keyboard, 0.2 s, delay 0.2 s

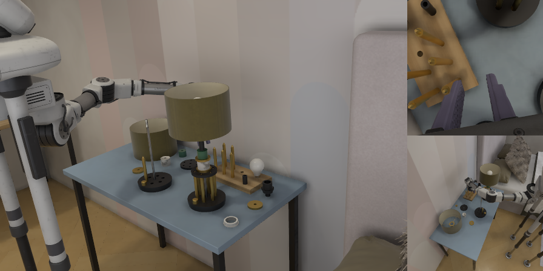R -53 628 1585, 16 94 -30, -86 -2 -52, 30. Base. Camera 802, -3 35 94, 100 8 0

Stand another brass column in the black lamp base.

> d38 f4 s14 i1 e3
